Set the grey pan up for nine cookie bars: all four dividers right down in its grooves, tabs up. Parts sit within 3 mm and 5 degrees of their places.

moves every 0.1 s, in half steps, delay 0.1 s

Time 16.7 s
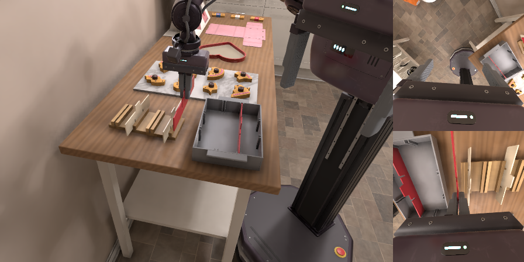C539 R500595404500600500402500520003e513507474 L540543318500600500447500585110e616476318

R599506479500498498500
R579504485500496498500e496492476
R553502489
R528502496
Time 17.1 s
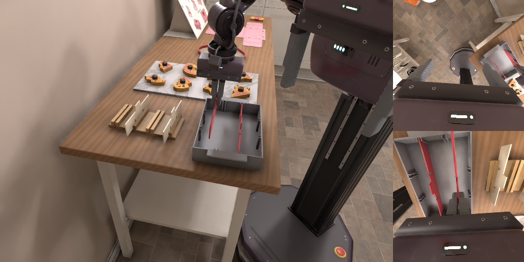C539 R519596400500600500401499517003e512506470 L540543318500600500447500585110e616476318

R510500499
hold
hold
hold
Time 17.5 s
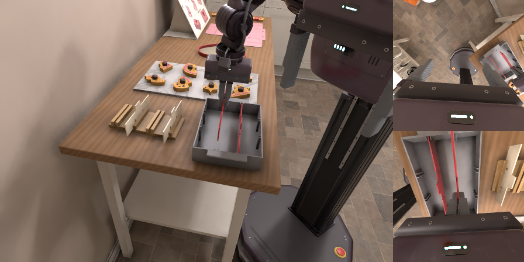C539 R521596400500600500401500517003e512506470 L540543318500600500447500585110e616476318

hold
R502514500
R502530500
R502530500
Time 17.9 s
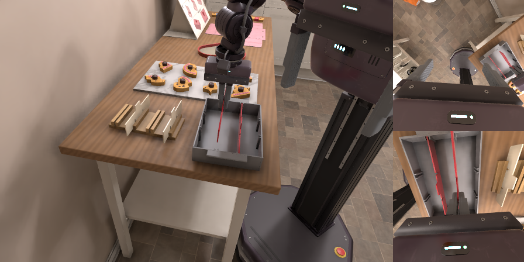C539 R521600400500600500401500517003e511507469 L540543318500600500447500585110e616476318

R502520500
R504516500
R504516500
R502522500
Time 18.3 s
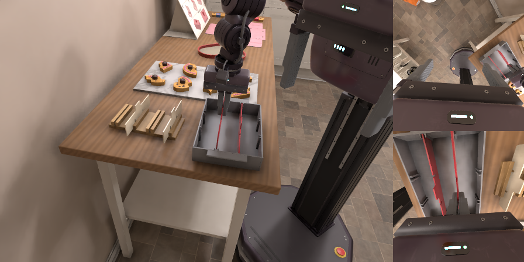C539 R521604399500600500402500517003e510509467 L540543318500600500447500585110e616476318

R502526502
R502526502
R502526500e495508488
R502522500e497506488
